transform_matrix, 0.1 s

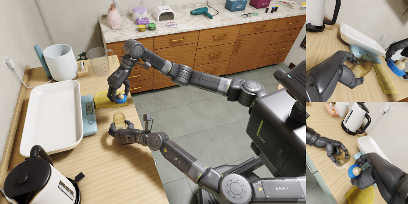R 634 -390 1018, 0 0 -100, 90 43 0, 42, tips 15 21 124, 24 79 125, 6 78 125, -10 42 56, -22 42 51. L 666 -313 926, 10 -93 -36, -99 -11 0, 44, tips 15 -16 124, 24 -74 125, 7 -77 125, -10 -42 57, -22 -42 51. Camera 695 267 1618, -22 -68 -70, -95 31 0
right matrix: -0.435 0.901 -0.002 0.634 0.901 0.435 0.004 -0.390 0.005 0.000 -1.000 1.018; gripper: 0.042; thumb: 0.015 0.021 0.124; index: 0.024 0.079 0.125; middle: 0.006 0.078 0.125; ring: -0.010 0.042 0.056; little: -0.022 0.042 0.051
left matrix: 0.043 -0.994 0.099 0.666 -0.356 -0.108 -0.928 -0.313 0.934 0.004 -0.358 0.926; gripper: 0.044; thumb: 0.015 -0.016 0.124; index: 0.024 -0.074 0.125; middle: 0.007 -0.077 0.125; ring: -0.010 -0.042 0.057; little: -0.022 -0.042 0.051

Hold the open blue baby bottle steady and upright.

right matrix: -0.570 0.821 0.001 0.657 0.821 0.570 -0.002 -0.356 -0.003 0.000 -1.000 1.030; gripper: 0.027; thumb: 0.019 0.056 0.112; index: 0.021 0.058 0.121; middle: 0.006 0.061 0.120; little: -0.021 0.042 0.051
left matrix: 0.043 -0.994 0.099 0.666 -0.356 -0.108 -0.928 -0.313 0.934 0.004 -0.358 0.927; gripper: 0.030; thumb: 0.018 -0.057 0.110; index: 0.022 -0.053 0.120; middle: 0.006 -0.054 0.118; ring: -0.010 -0.044 0.056; little: -0.021 -0.041 0.051
